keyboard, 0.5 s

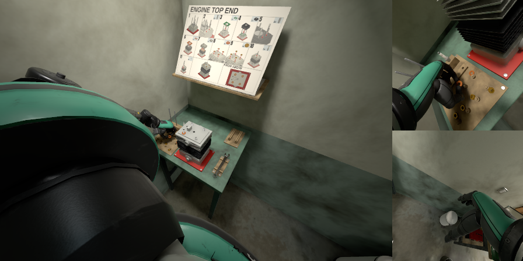R 577 148 -108, 0 100 0, 68 0 73, 96, tips 15 -12 123, 21 106 124, 4 106 125, -13 107 122, -28 104 102. L -167 600 542, -1 100 0, -81 0 -59, 5, tips 18 -32 107, 18 -59 108, 6 -44 64, -10 -42 57, -22 -42 52. Base. Head 43 45. Camera 641, 0 71 70, 100 1 0

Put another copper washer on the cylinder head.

L> d29 r70 s11 k1 e6 l2 x5
